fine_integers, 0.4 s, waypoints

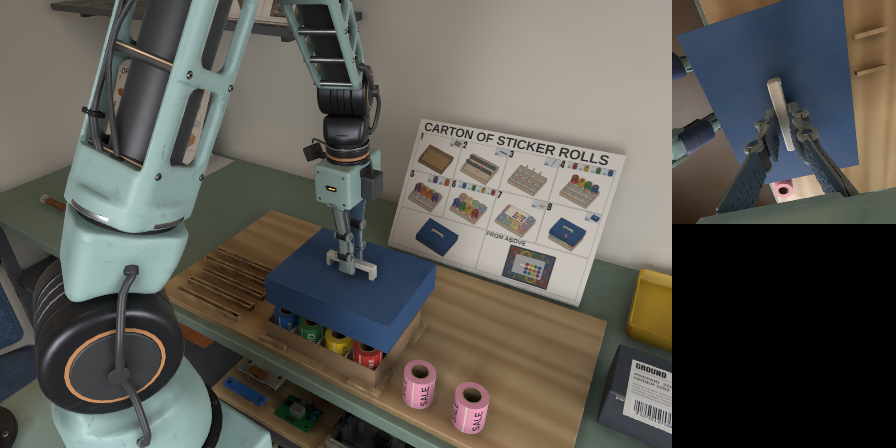R 440 24 185, 1 -1 -100, 100 4 1, 12. Base. Camera -111 -341 664, 69 49 -53, 57 -82 -3
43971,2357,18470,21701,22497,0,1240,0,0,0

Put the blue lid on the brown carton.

43308,3692,16431,21838,22447,136,0,-3,-21,-1
